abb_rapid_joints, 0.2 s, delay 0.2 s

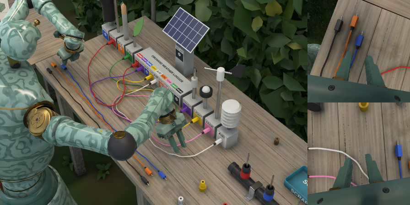R joints 134 67 -127 106 -143 112 -98, 500 -480 918, 6 -46 -88, -99 -14 0, 27. L joints 125 37 -113 124 -125 125 -44, 408 232 917, -6 46 -89, 99 12 0, 27. Torso joints 219. Base. Camera -197 -1362 2279, 39 59 -71, 81 -58 -3
T_ROB_R: MoveAbsJ [134.2,67.0,-127.3,106.1,-142.6,112.1,-98.1], vmax, fine, tool0;
T_ROB_R: g_MoveTo 27.4;
T_ROB_L: MoveAbsJ [124.8,36.7,-112.7,124.2,-125.1,125.3,-44.3], vmax, fine, tool0;
T_ROB_L: g_MoveTo 27.4;
Set_torso [219.2];
Set_base [0.0,0.0,0.0];

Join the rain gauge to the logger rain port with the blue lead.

T_ROB_R: MoveAbsJ [134.6,67.0,-127.4,106.7,-142.8,112.6,-98.0], vmax, fine, tool0;
T_ROB_L: MoveAbsJ [124.9,37.1,-112.7,124.7,-125.1,125.2,-44.3], vmax, fine, tool0;
Set_base [-5.0,8.3,-0.8];
